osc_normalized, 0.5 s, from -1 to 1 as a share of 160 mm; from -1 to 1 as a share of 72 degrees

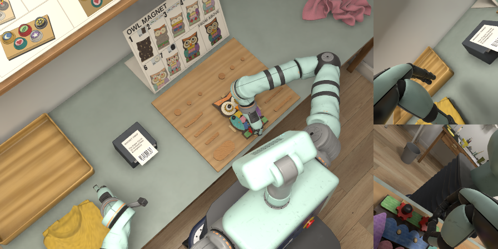R 297 -229 41, 0 0 -100, -97 24 0, 4, tips 15 27 90, 15 49 92, 5 37 55. L 401 334 190, -1 0 -100, -100 0 1, 81, tips 13 10 103, 18 -89 104, 3 -90 105. Base. Camera 76 344 1431, 27 -27 -93, -67 -74 2

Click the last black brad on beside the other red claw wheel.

[0.002, 0.005, -0.039, -0.003, 0.021, -0.005, 1.00, 0.000, 0.000, 0.000, 0.000, 0.000, 0.000, 0.000, 0.000, 0.000, 0.000, 0.000, 0.000, 0.000, 0.000, 0.000, -1.00, 0.000, 0.000, 0.000, 0.000, 0.000, 0.000, 0.000, 0.000, 0.000, 0.000, 0.000, 0.000]
